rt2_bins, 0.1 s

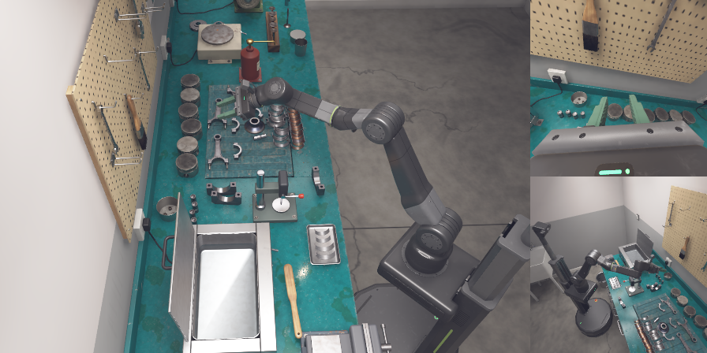R 849 230 373, 69 55 -47, 71 -64 29, 38. Camera -101 1060 1576, 42 -47 -78, -74 -68 1

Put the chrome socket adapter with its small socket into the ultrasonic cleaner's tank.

0 134 114 116 124 135 128 167
